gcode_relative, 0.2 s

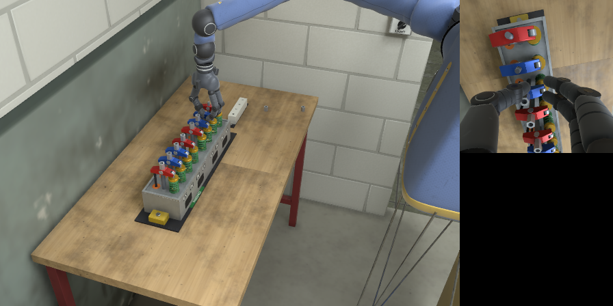R 889 -259 205, -1 1 -100, -98 21 1, 22, tips 0 -23 177, 15 22 178, -15 22 178. Base. Camera 252 1156 1162, 29 -75 -60, -93 -36 0

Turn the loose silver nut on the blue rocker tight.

G91 G1 X19.7 Y13.9 Z-0.8 A0.0 B0.0 C0.0 S21.9
